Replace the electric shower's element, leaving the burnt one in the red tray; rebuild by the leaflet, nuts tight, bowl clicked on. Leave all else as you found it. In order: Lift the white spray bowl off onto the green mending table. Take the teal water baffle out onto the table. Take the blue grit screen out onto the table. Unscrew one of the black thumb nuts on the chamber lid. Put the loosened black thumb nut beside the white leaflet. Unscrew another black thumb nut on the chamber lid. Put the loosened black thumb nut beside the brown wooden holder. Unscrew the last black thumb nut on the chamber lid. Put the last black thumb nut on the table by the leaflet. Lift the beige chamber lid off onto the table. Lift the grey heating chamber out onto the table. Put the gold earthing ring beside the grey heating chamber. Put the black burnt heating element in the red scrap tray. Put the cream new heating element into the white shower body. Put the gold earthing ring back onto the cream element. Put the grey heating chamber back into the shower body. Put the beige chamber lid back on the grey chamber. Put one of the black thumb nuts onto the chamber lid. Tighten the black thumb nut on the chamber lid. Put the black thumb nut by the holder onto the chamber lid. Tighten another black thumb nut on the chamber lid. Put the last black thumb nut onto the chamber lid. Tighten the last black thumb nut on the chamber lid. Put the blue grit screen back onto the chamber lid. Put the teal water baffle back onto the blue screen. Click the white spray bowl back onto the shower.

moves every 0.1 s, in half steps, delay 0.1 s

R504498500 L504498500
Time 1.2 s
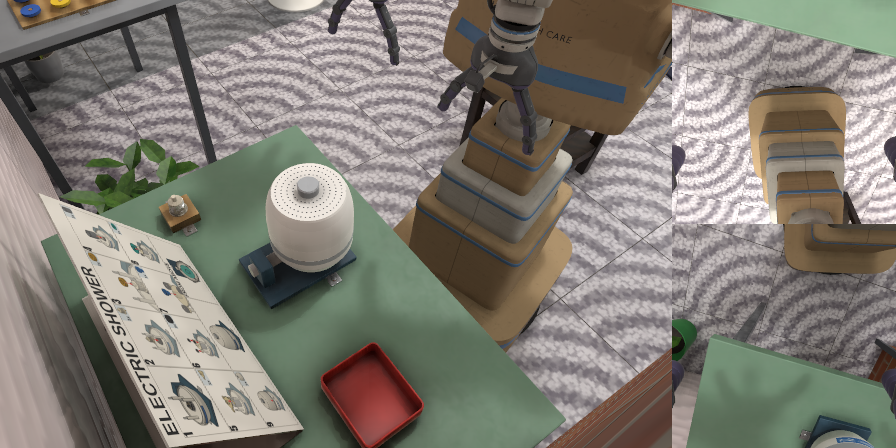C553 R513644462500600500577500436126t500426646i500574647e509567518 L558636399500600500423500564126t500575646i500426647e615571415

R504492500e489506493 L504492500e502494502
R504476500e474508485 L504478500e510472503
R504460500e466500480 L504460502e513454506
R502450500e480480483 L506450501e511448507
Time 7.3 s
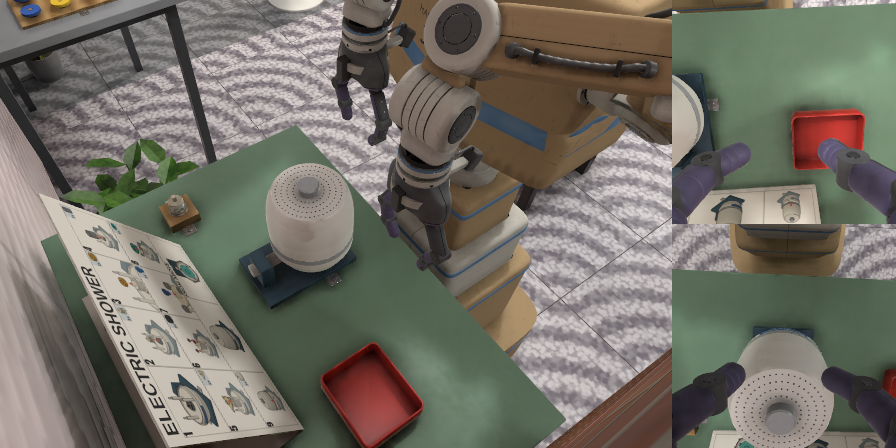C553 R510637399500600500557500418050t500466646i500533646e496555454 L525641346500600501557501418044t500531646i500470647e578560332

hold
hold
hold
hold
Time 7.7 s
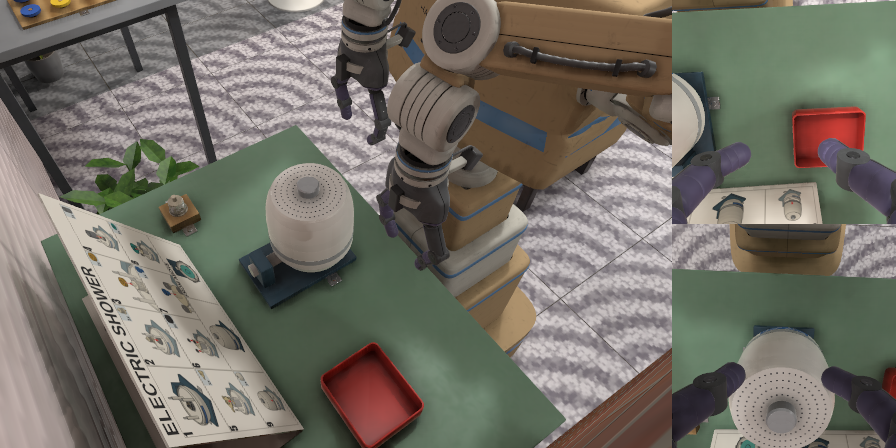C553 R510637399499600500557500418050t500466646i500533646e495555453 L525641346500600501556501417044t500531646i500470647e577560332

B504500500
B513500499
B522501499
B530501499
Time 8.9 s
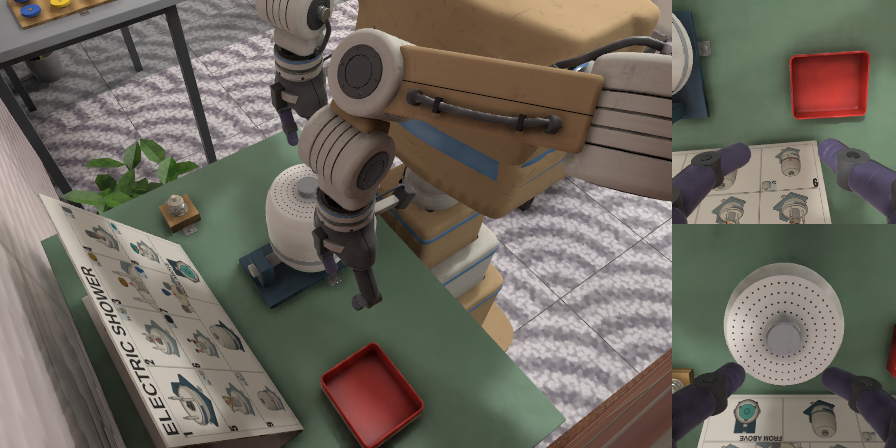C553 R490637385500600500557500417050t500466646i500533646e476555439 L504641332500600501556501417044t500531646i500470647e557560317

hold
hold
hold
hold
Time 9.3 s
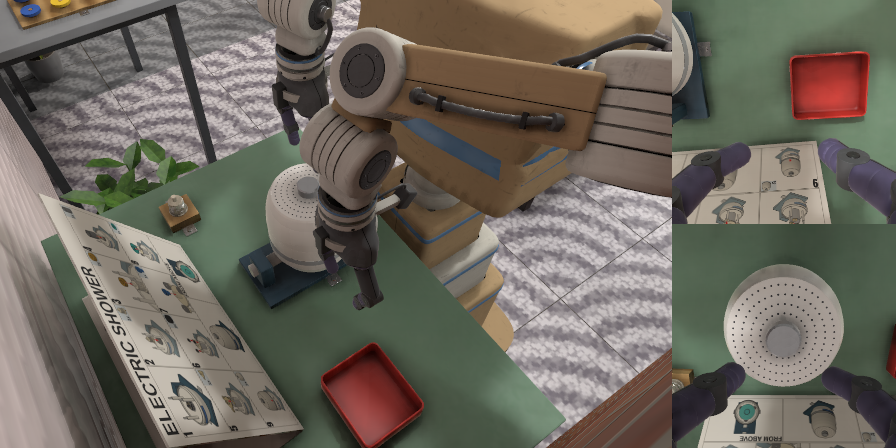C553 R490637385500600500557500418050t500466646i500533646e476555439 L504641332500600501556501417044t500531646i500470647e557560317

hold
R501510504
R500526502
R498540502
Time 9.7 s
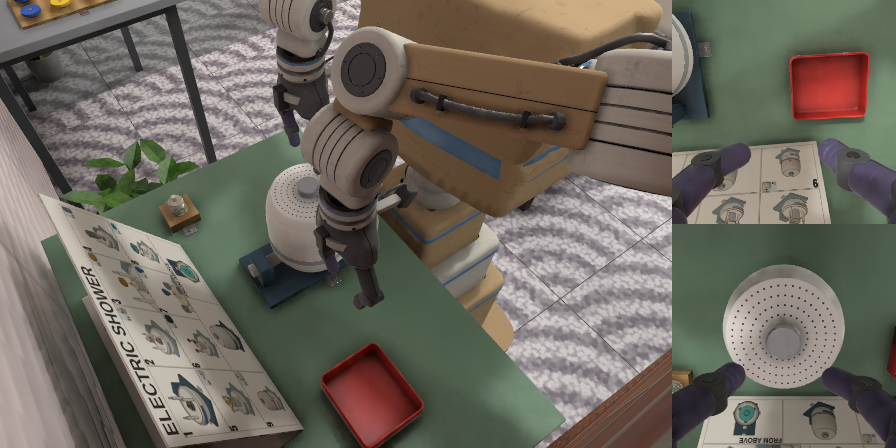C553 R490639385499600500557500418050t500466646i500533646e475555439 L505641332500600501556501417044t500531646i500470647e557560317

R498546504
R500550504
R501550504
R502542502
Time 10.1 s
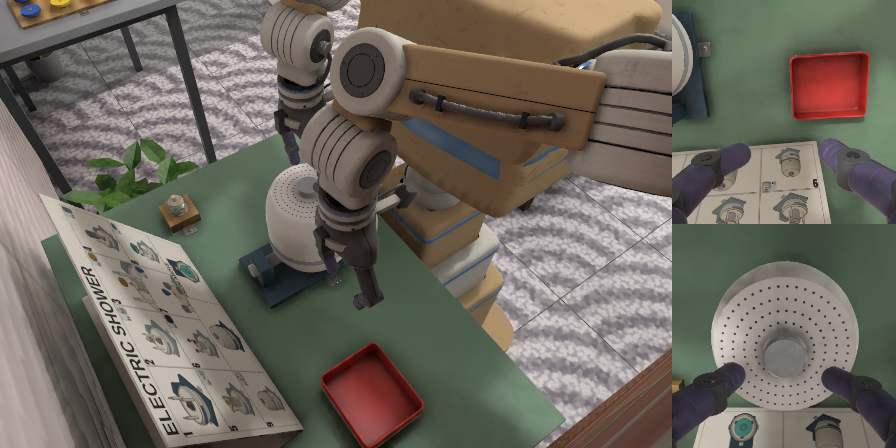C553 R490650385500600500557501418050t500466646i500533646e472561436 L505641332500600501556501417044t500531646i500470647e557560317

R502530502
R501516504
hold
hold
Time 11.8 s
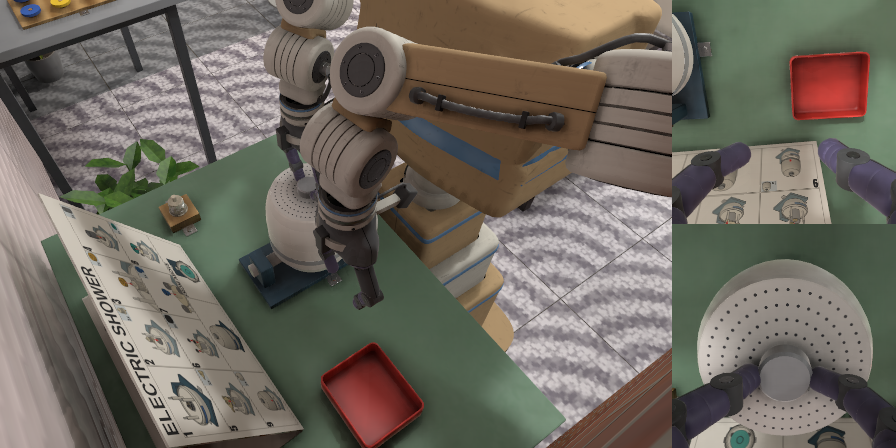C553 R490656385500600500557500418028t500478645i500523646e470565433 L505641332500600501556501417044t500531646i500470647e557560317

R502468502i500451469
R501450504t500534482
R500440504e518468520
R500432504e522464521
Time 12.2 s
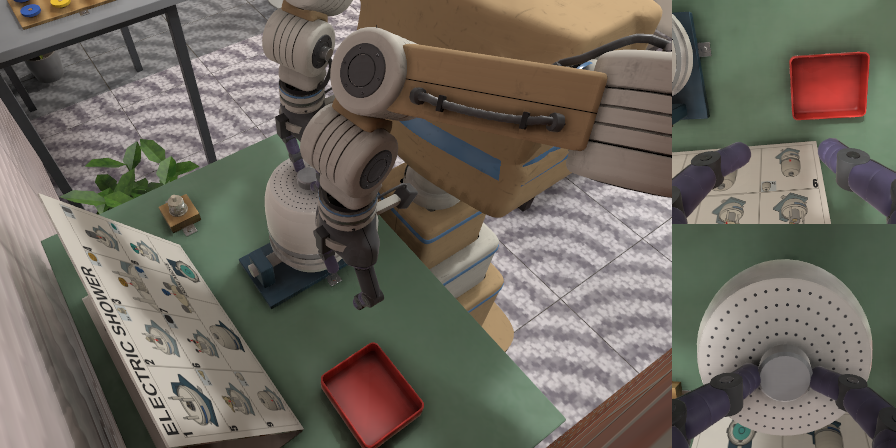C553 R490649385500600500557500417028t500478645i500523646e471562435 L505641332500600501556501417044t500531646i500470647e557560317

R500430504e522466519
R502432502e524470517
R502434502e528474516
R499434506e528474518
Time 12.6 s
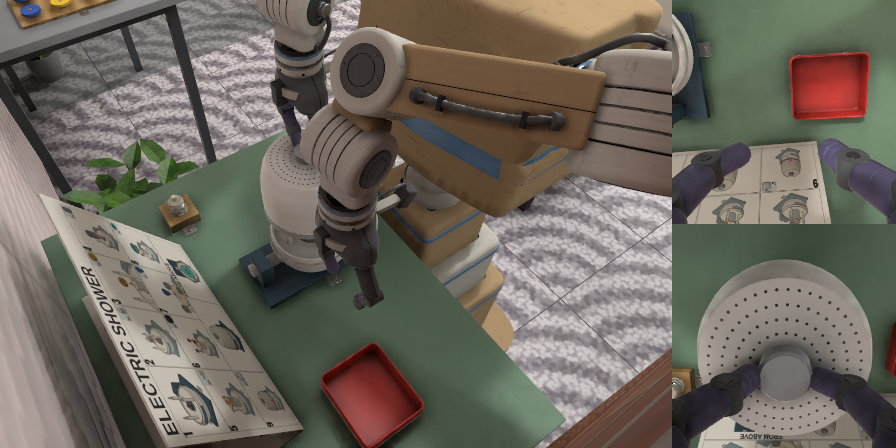C553 R490633385500600500556500417028t500478645i500523646e477553441 L505641332500600501556501417044t500531646i500470647e557560317

R497434512e528472520
R488448533e504476535
R475470567e468482559
R464490592e444490578
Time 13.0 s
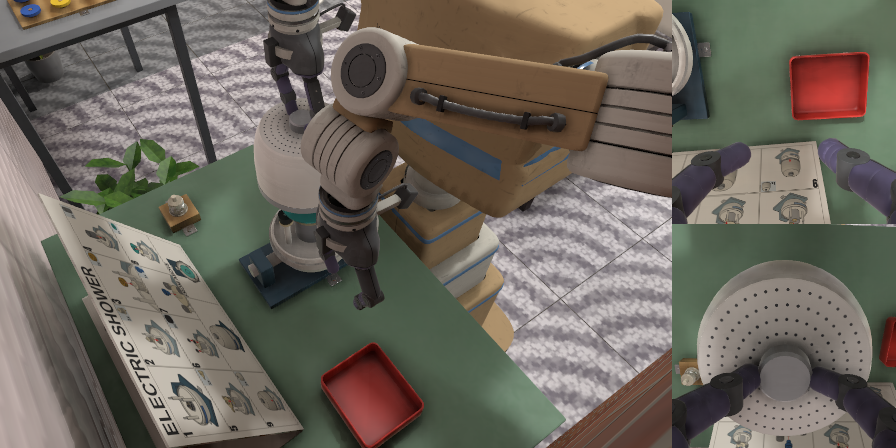C553 R487622392499600500557500418028t500478645i500523646e477548449 L505641332500600501556501417044t500531646i500470647e557560317

R459498602e441494587
R461506602e445502588
R463518598e449512584
R466538593e448522576
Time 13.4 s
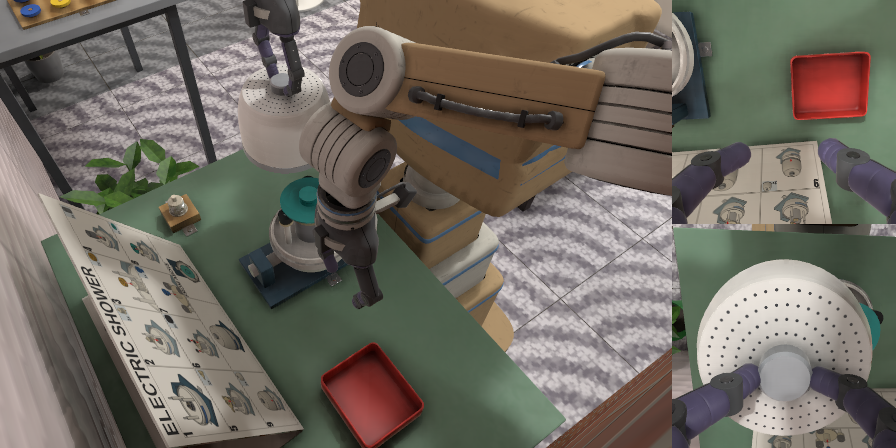C553 R479623411500600499557499418028t500478645i500523646e468547464 L504641332500600501556501417044t500531646i500470647e557560317

R470558579e448532558
R476576562e449540534
R485590542e453544508
R495598524e456546482 L502498500
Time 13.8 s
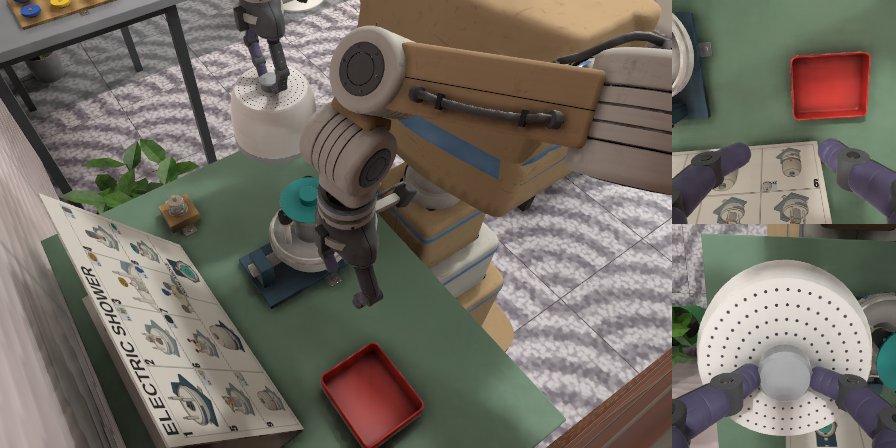C553 R473638426500600500557500418028t500478645i500523646e456554477 L504641332500600501556501417044t500531646i500470647e557560317

R500604512e458552463
R502598502e463554455
R502592500e468556454
R504576502e475550461
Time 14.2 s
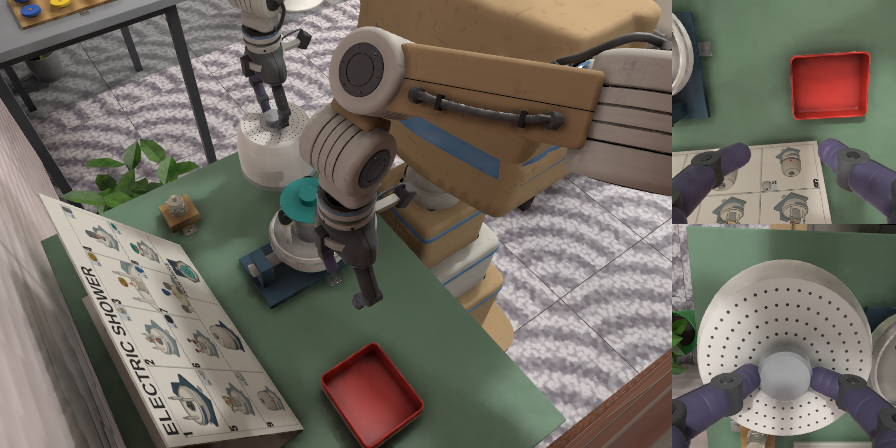C553 R472663428500600500556500417028t500478645i500523646e446567468 L504641332500600501556501417044t500531646i500470647e557560317

R504558502e482542469
R502534500e488528482
R502512500e495512493
Re498504500
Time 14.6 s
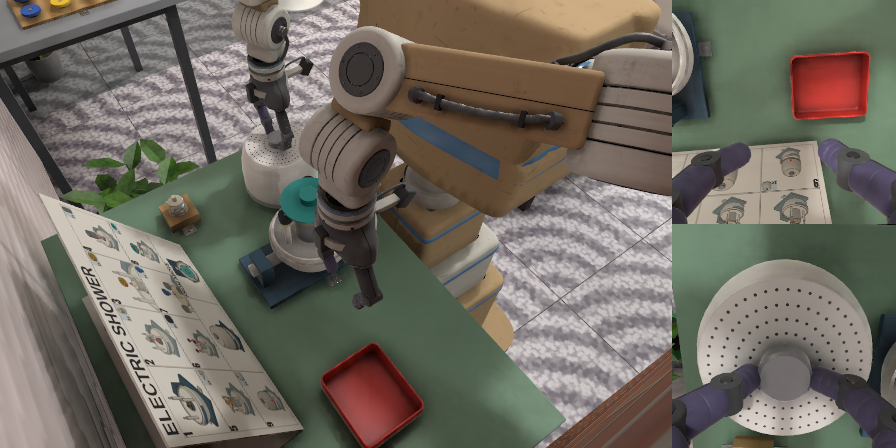C553 R472671428500600500557500418028t500478645i500523646e444573464 L504641332500600501556501417044t500531646i500470647e557560317

hold
hold
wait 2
R502498498
hold
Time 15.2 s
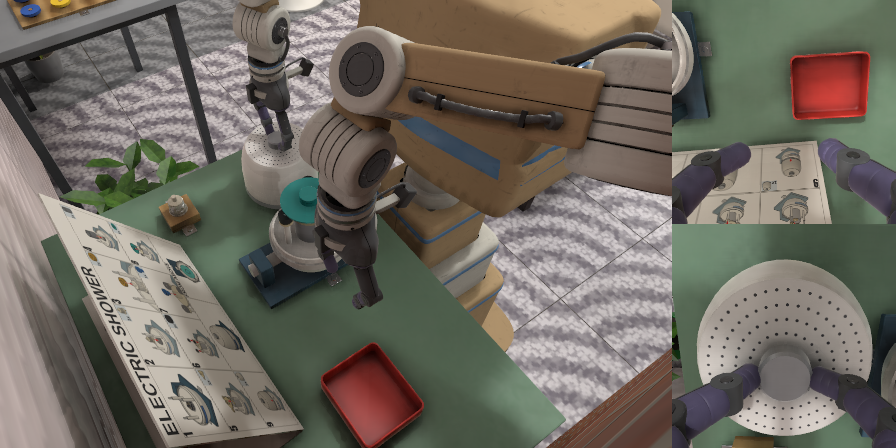C553 R472672428500600500557500418028t500478645i500523646e444574464 L504641332500600501556501417044t500531646i500470647e557560317

hold
R502496500
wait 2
R502502502
R502508502
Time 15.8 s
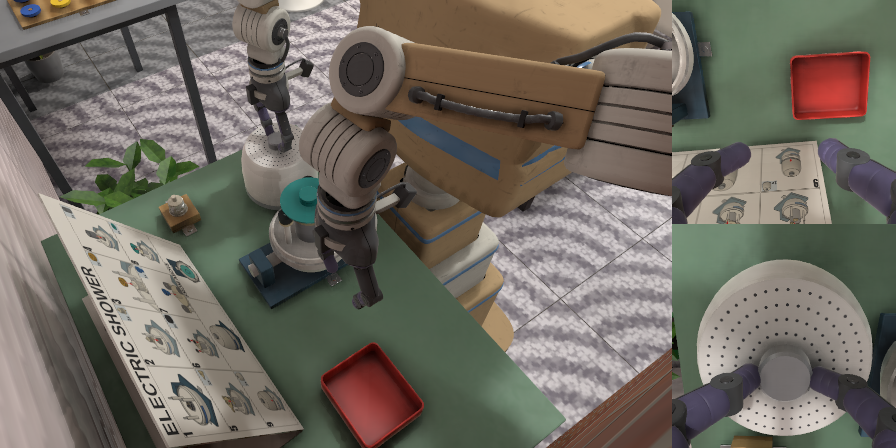C553 R472672427500600500557500417028t500478645i500523646e444574463 L504641332500600501556501417044t500531646i500470647e557560317

R500510502498500498500
R500508500
R502504500500500500500
hold
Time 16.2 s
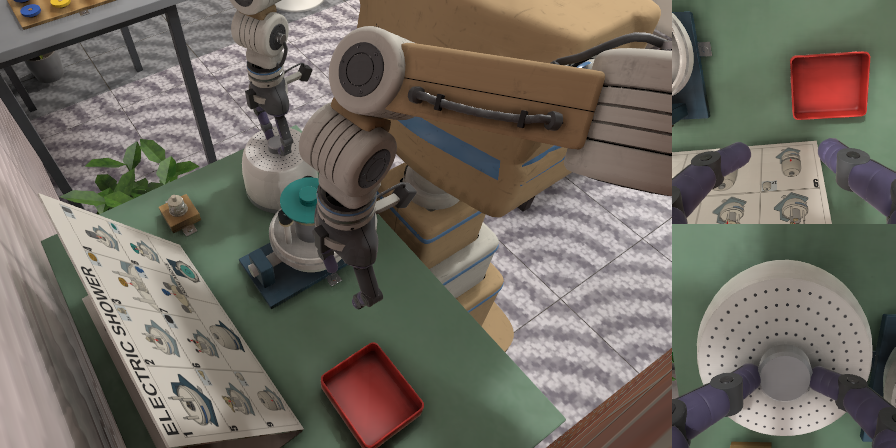C553 R472674427501600499557499418028t500478645i500523646e442576463 L504641332500600501556501417044t500531646i500470647e557560317

hold
R502498502t500527488i500461480
Rt500509497i500485496
Rt500499500i500501500
Rt500497500i500503500
Rt500495500i500504500
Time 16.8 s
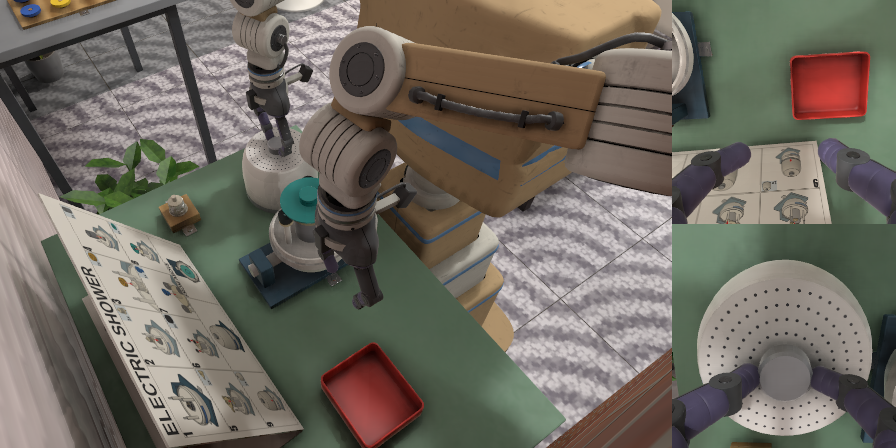C553 R472674427500600500556500417032t500476645i500525646e442576463 L504641332500600501556501417044t500531646i500470647e557560317

Rt500491500i500508500
hold
Rt500495501
hold
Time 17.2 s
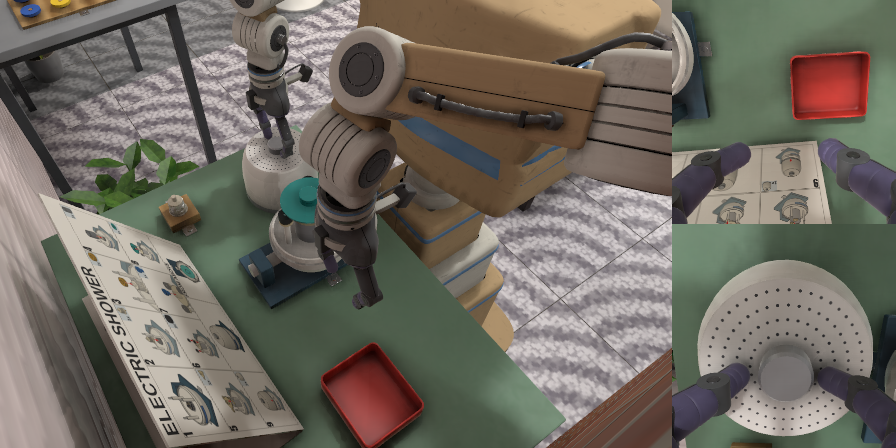C553 R472675428500600500556500417047t500468645i500531646e442576463 L504641332500600501556501417044t500531646i500470647e557560317

hold
R502480500 L497498522
R500462500 L490498545498500500500
R488444497 L483498570
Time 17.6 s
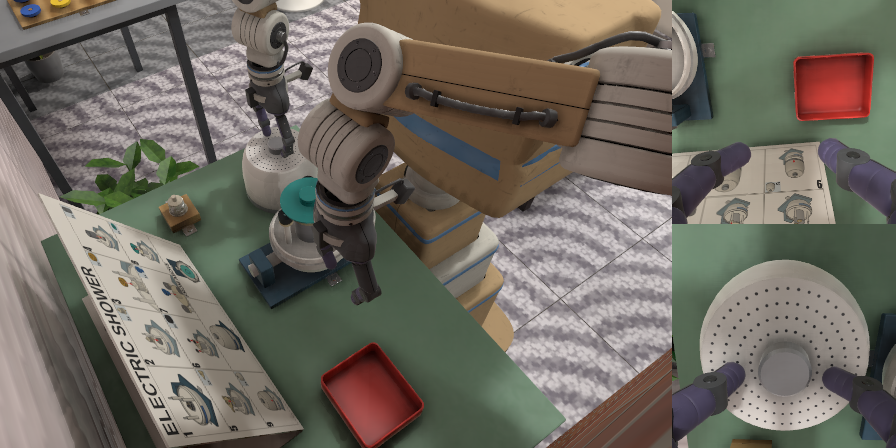C553 R472672427500600500556500417050t500466646i500533646e443575463 L504641335500600500556500417044t500531646i500470647e556560318

R471436490e514462536 L477498588
R442446479e508474531 L473498599
R419462470e502490518 L473498603
R413480469500502500500 L473498605
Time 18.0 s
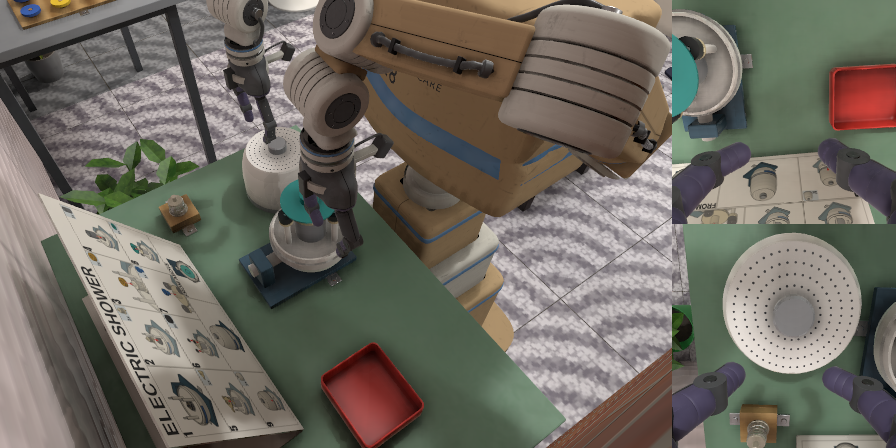C553 R460660423501600500556499417050t500466646i500533646e445568471 L498641357500600499556499417044t500531646i500470647e544559330

R423490470 L475498604
R440494476 L475498606
R462498485 L475502600e460504576
R481498492 L482524576
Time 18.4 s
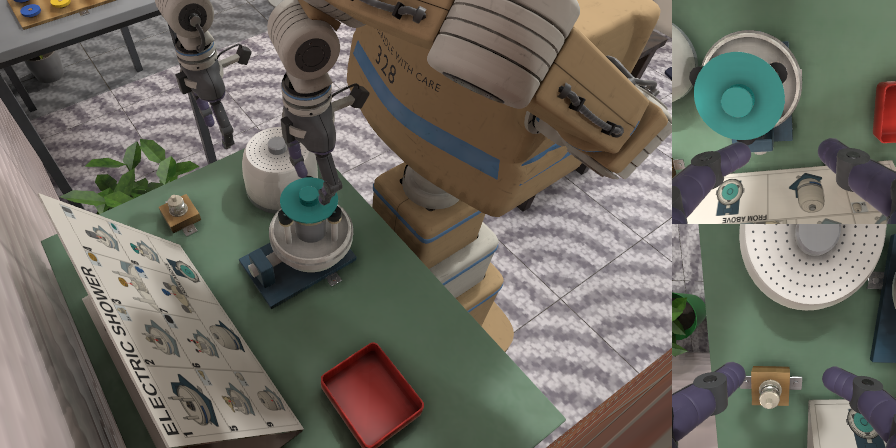C553 R447659418501600500556499417050t500466646i500533646e444570470 L491642379501600499556499417044t500531646i500470647e534559346

L490546547
L498550520
L501540504
L504522500
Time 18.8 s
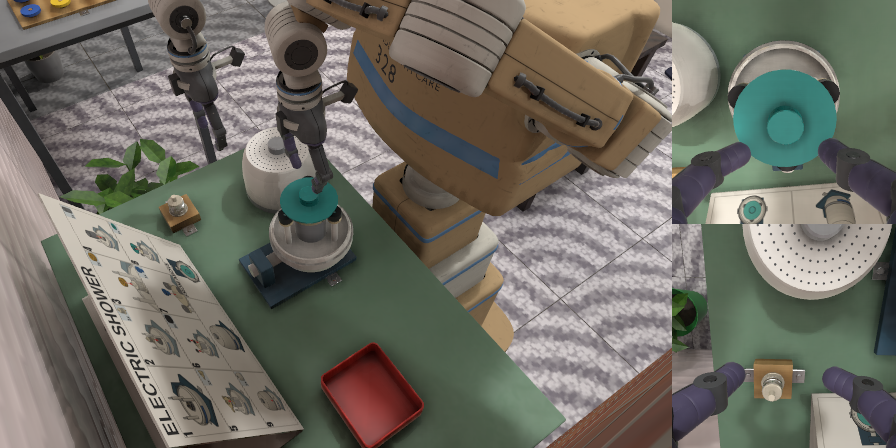C553 R446659418501600500556499417050t500466646i500533646e444570469 L490650385501600499556499417044t500531646i500470647e529564350

L504506500
hold
R502498500
hold
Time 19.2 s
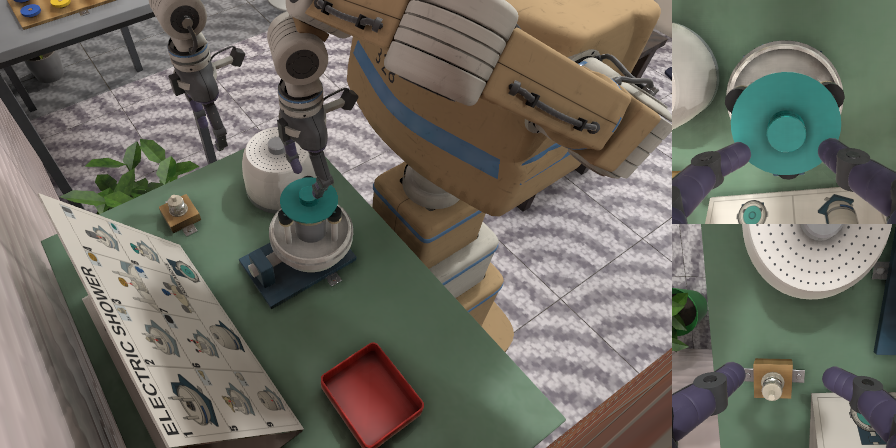C553 R446659418500600499556499417050t500466646i500533646e444570469 L490653386500600500556500417044t500531646i500470647e527566349

hold
R504498499 L504498497
L505498495
hold
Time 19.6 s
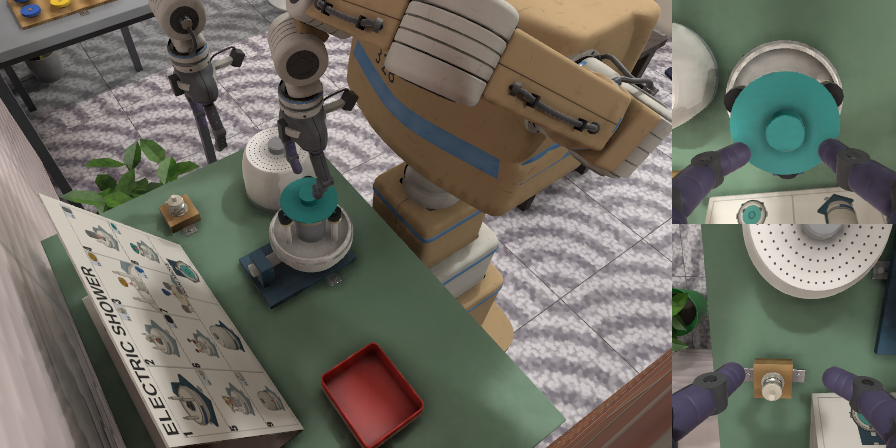C553 R446659417501600499556499417050t500466646i500533646e444570469 L490653385500600500556500417044t500531646i500470647e528566349

hold
hold
Rt500505500i500496501 L502514500500498500500
R504496499502500502500 L502530502
Rt500505500i500495500 L502538500
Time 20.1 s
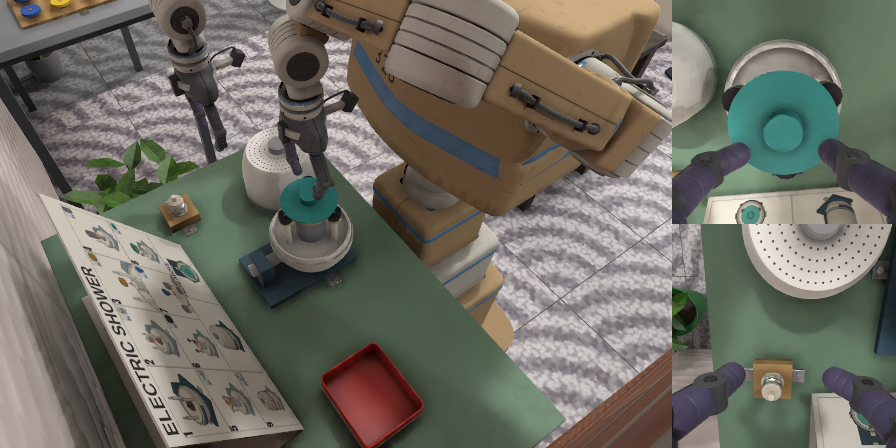C553 R446659417501600499556499417049t500467646i500533646e444570469 L490654385500600500556500417044t500531646i500470647e527566348

Rt500505500i500495500 L504534499
R504498500t500504499i500494499 L504520500
Rt500515495i500477493
Rt500506499i500492498
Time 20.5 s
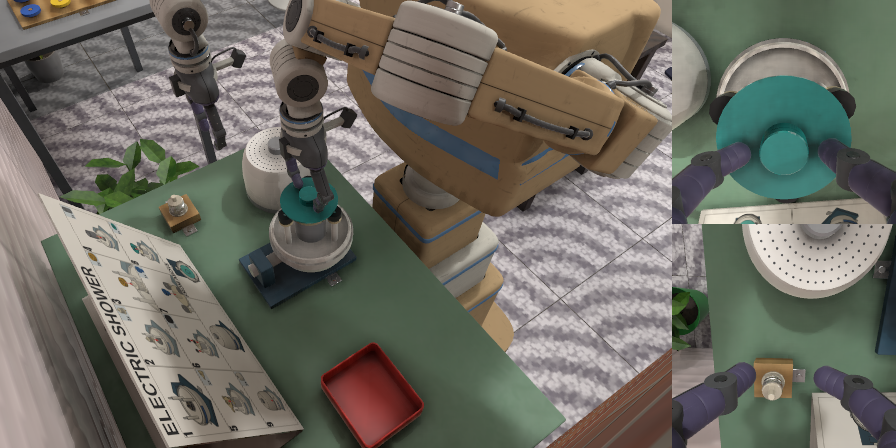C553 R446659417500600500556500417034t500475646i500525646e445570468 L490661385500600500557500418044t500531646i500470647e524571348

Rt500497501i500503501
Lt500494500i500506500
Lt500498500i500503500
Ri500503501 Lt500492498i500512497
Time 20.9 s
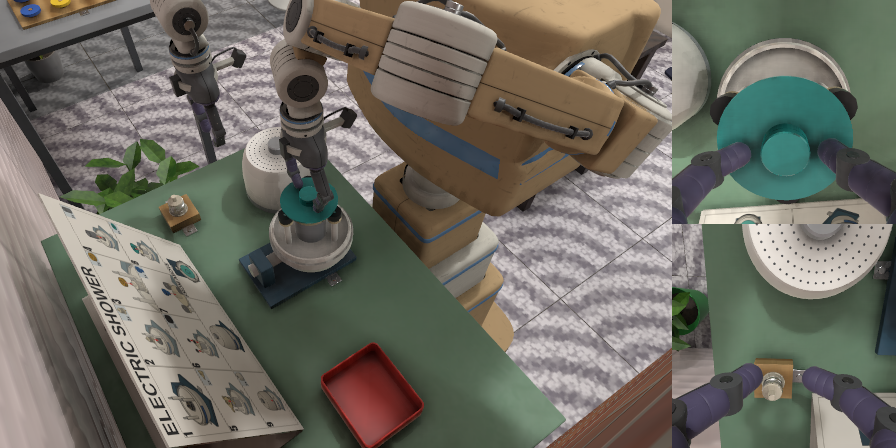C553 R446659417500600500556500417030t500476646i500522646e445570468 L490661385500600500557500418038t500528646i500473647e524571348

Lt500495500i500505500
Li500504501
Lt500499500i500502500
Lt500494498i500512496
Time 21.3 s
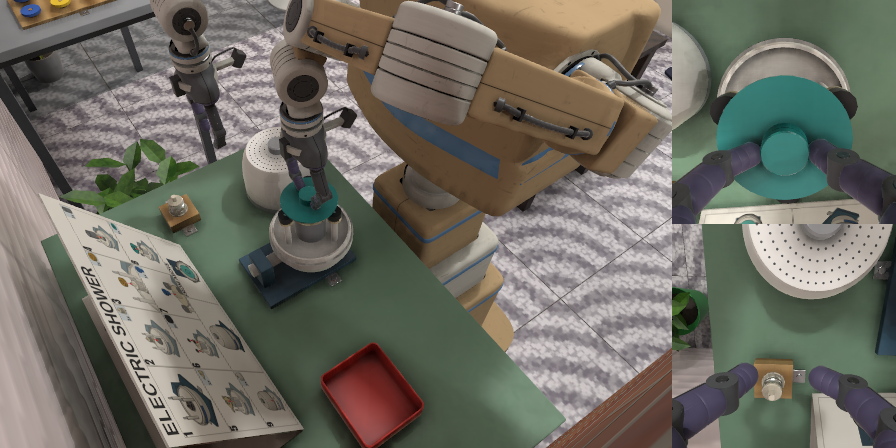C553 R446659417500600500556500417033t500475646i500524647e445570468 L489661385500600500557500418029t500523646i500478647e524571348

Lt500491497i500515494
Lt500491497
Lt500489496i500515495
Lt500488496i500515495
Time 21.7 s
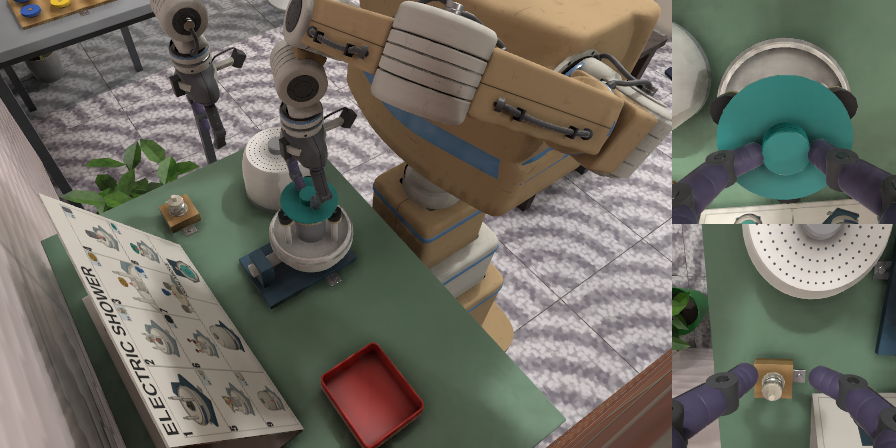C553 R446659417500600500556500417033t500475646i500524647e445570468 L489661385500600500557500418026t500523645i500480645e524571348

Li500516495
Li500517494
Lt500488496i500518494
L504490500t500487496
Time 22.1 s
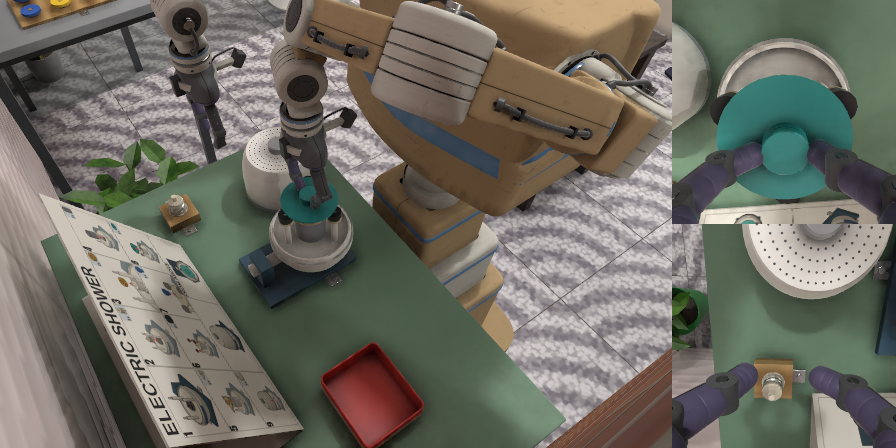C553 R446659417500600500556500417033t500475646i500524647e445570468 L490661385500600500557500418025t500522645i500480646e524571348

L504474499i500519493
L503458492
L504446482t500486495i500520492
L509452459i500521492e529470475
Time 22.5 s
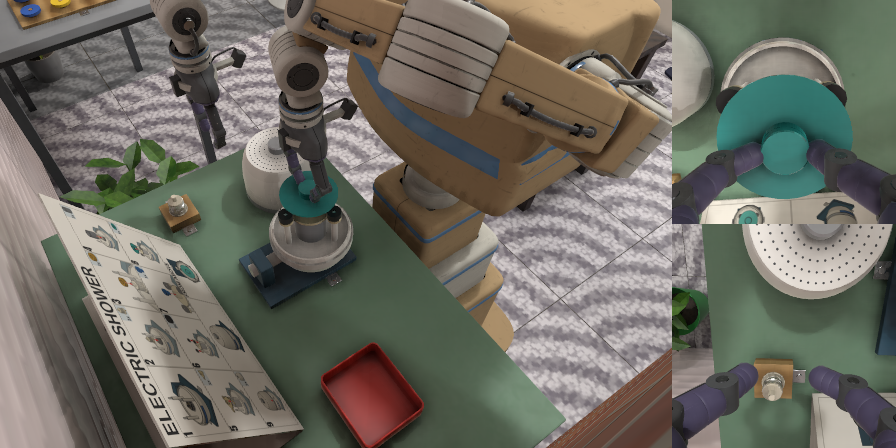C553 R446659417500600500556500417033t500475646i500524647e445570468 L490655384500600500557500418025t500522645i500480646e526568348

L513474425e535480450
L514496401t500485495i500522491e535494434
L515506393
L515522397i500523491
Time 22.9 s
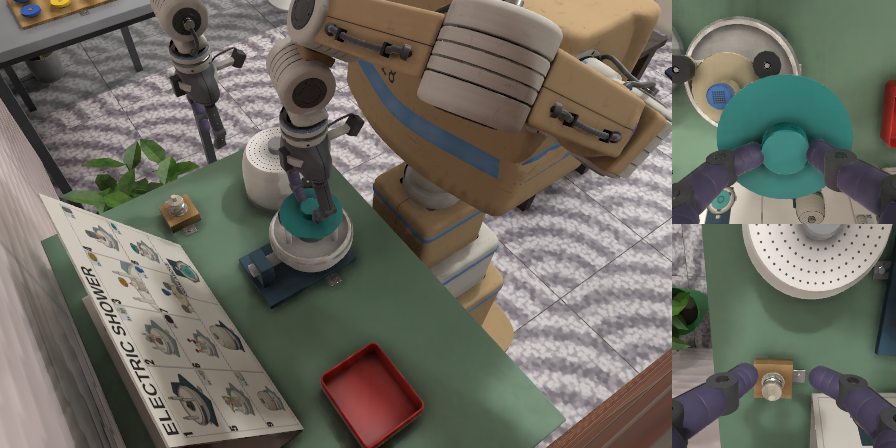C553 R446659417500600500556500417033t500475646i500524647e445570468 L492651364500600500557500418025t500522645i500480646e535564334

L513546409t500484494i500523490
L511568429t500483493i500525489
L510588451t500482493i500526488
L508600471e479560477
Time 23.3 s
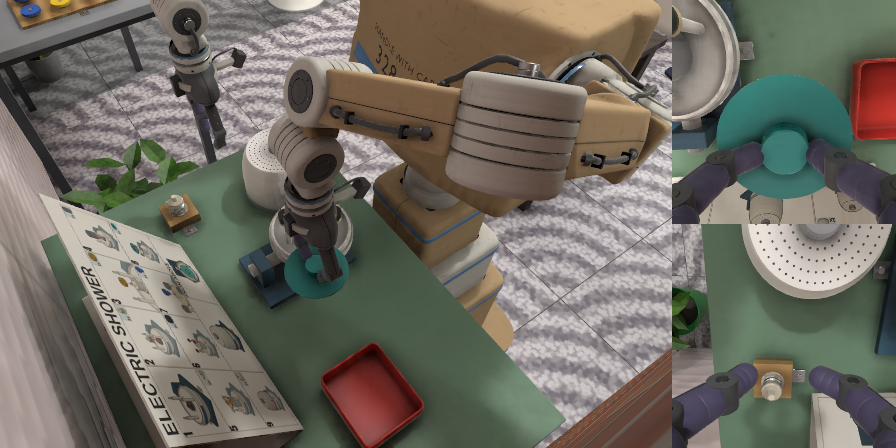C553 R446659417500600500556500417033t500475646i500524647e445570468 L494666348501600500556500417025t500522645i500480646e537573323

L503604488e473564487
L502604498e468572494
L502594502e472566500
L502582502e478558501
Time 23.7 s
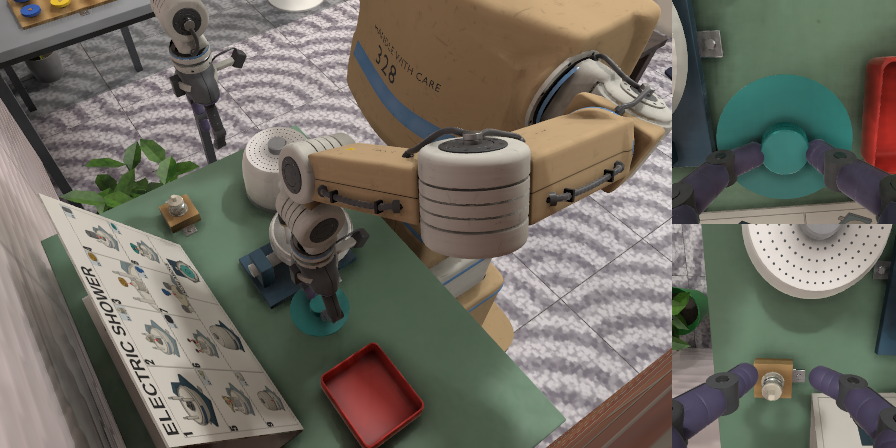C553 R446659417500600500556500417033t500475646i500524647e445570468 L494688347501600500557499418025t500522645i500480646e531587321

L502562502e484548502
L502538502e492530499
L502516502e496512501
hold
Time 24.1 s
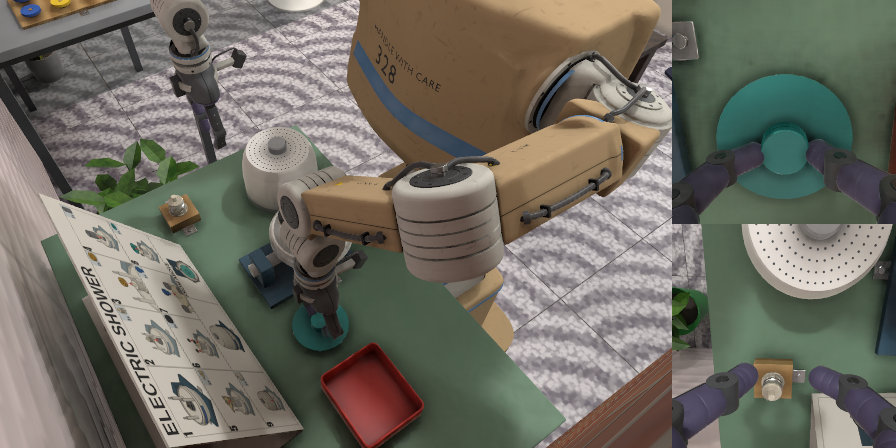C553 R446659417500600500556500417033t500475646i500524647e445570468 L494698347501600500557500418025t500522645i500480646e529594321

L502496500500500502500
hold
hold
hold
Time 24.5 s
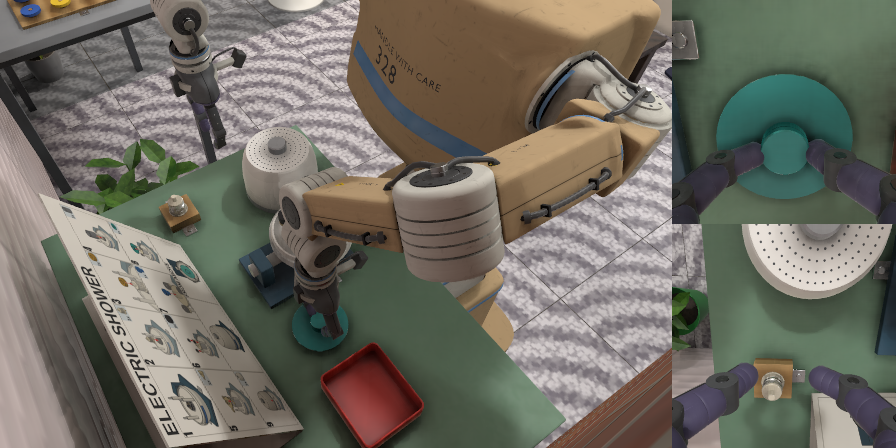C553 R446659417500600500556500417033t500475646i500524647e445570468 L494698347500600500557500418025t500522645i500480646e529594321

hold
L502498502
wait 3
L502502500
L502508500
L502512502
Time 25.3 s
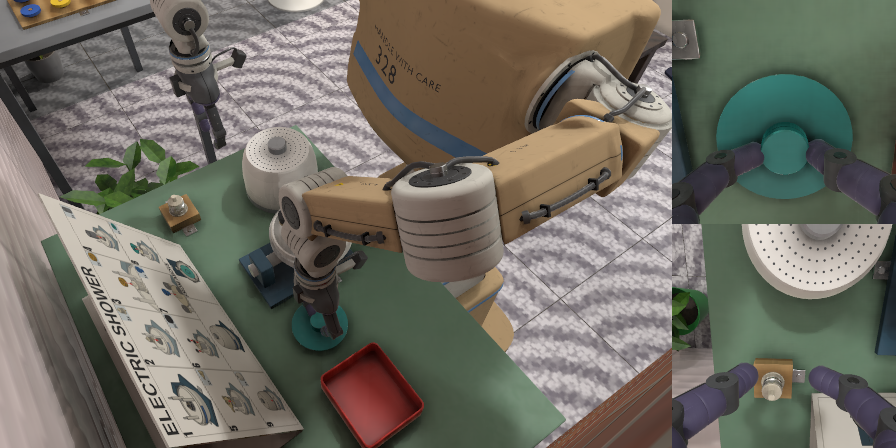C553 R446659417500600500556500417033t500475646i500524647e445570468 L494699347500600500557500418025t500522645i500480646e528594322

L504510502
L504506500
hold
hold
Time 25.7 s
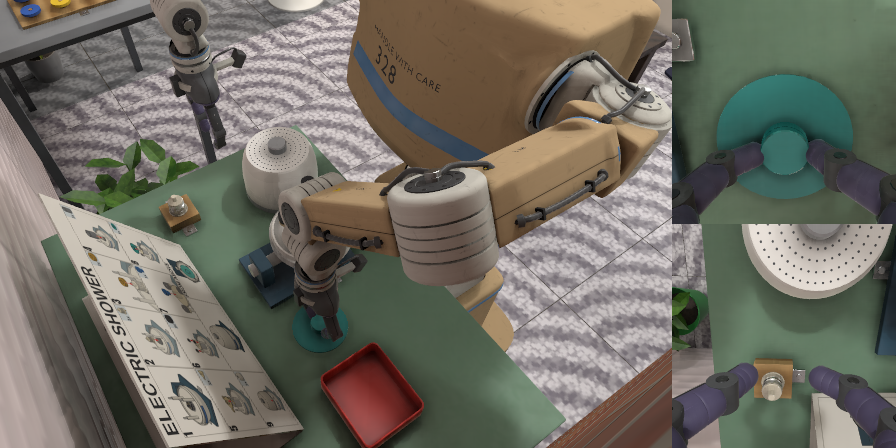C553 R446659417500600500556500417033t500475646i500524647e445570468 L494701347500600500557500418025t500522645i500480646e528596322

Lt500491497i500514495
Lt500501500i500501500
Lt500502500i500498500
Lt500504500i500496500
Lt500507500i500493500
Lt500507500i500492500
Lt500504501i500494501
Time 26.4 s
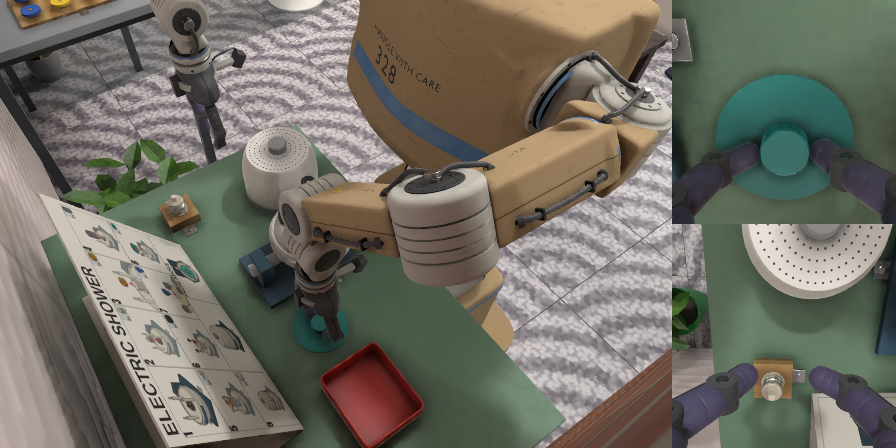C553 R446659417500600500556500417033t500475646i500524647e445570468 L494701347500600500557500418037t500528645i500474646e528596322

hold
hold
hold
hold
L502478500t500497499i500504499
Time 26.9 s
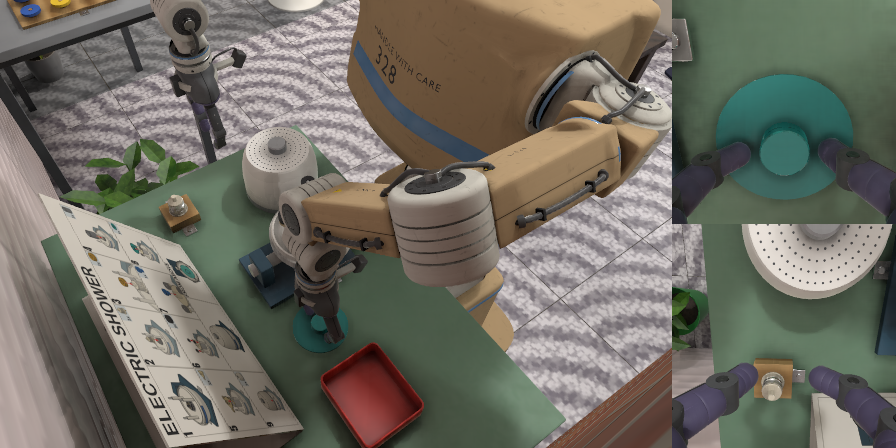C553 R446659417500600500556500417033t500475646i500524647e445570468 L494701347500600500557500418044t500531646i500470647e528596322

L502454500t500490498i500513497
L502428500500500498500t500484495i500523493
L502408500t500501501i500499501
L502398500t500506502
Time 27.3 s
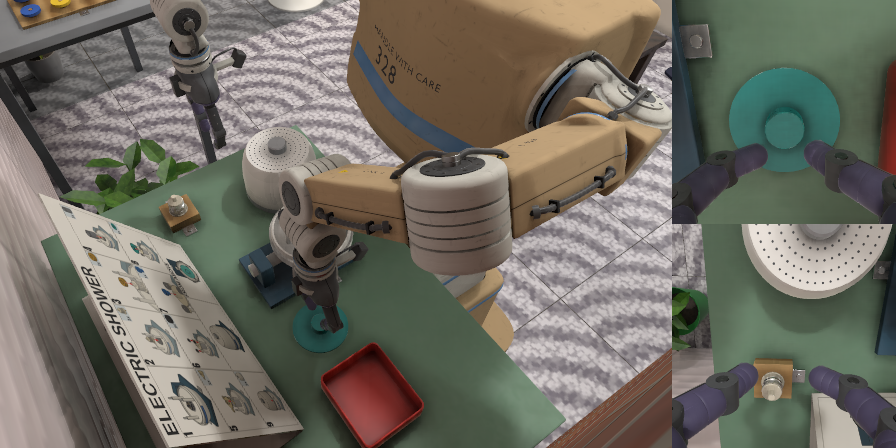C553 R446659417500600500556500417033t500475646i500524647e445570468 L494687347500600500557500418017t500519643i500485643e531586321

L502392502e527428507
L501390508e526428515
L499390522e521434525
L496410548e503450539
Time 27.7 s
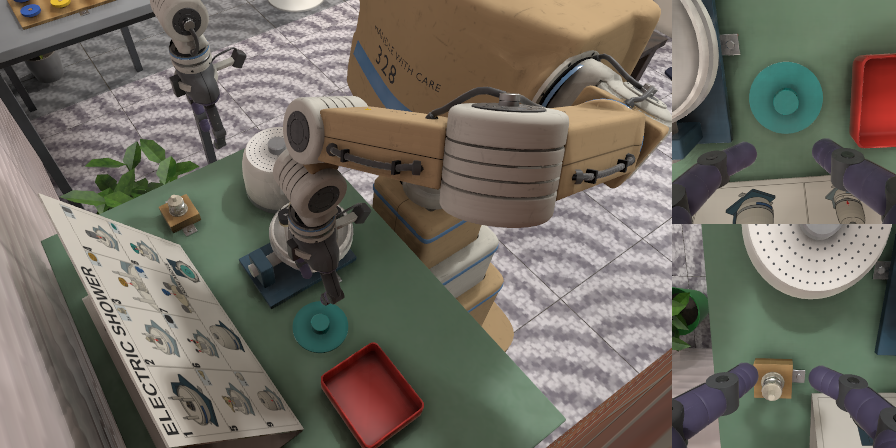C553 R446659417500600500556500417033t500475646i500524647e445570468 L494667348500600500557500418036t500527646i500474647e536575322

L493428576e487462553
L492458596e472480561
L491482608e463494568
L491494604
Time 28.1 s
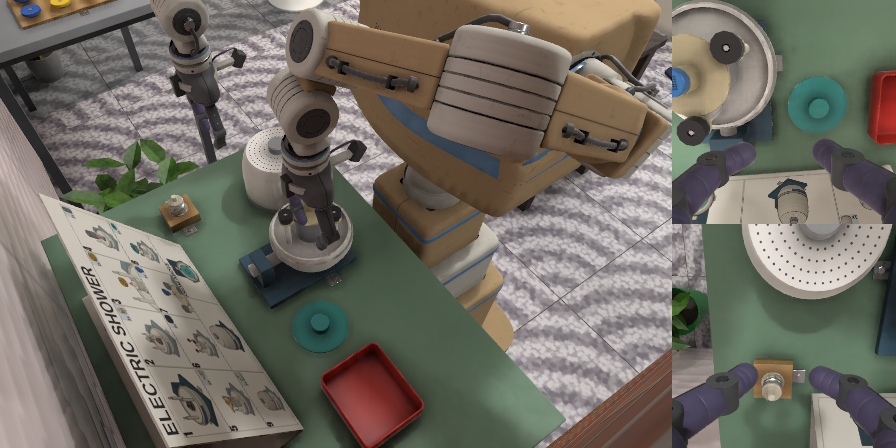C553 R446659417500600500556500417033t500475646i500524647e445570468 L492654365500600500557500418036t500527646i500474647e535566332

L492498594
L495500574
L498500550
L501498526
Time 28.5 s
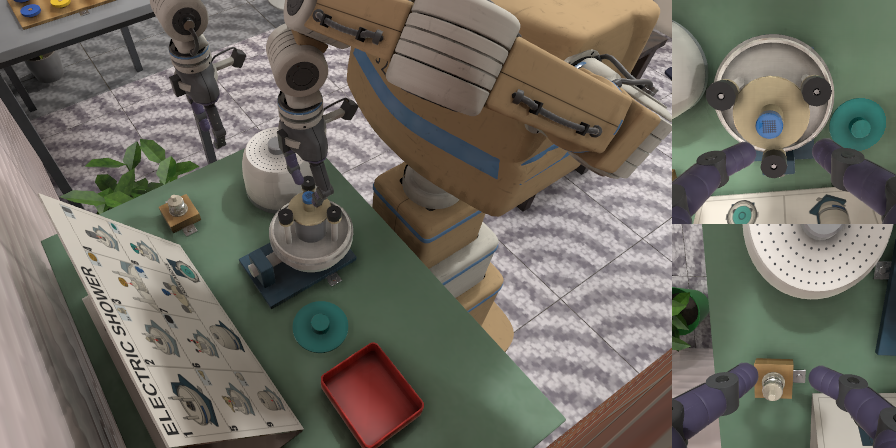C553 R446659417500600500556500417033t500475646i500524647e445570468 L490654384501600500557499418037t500527646i500474647e527567348

hold
L502498500
hold
L502500498
L502514498500502502500
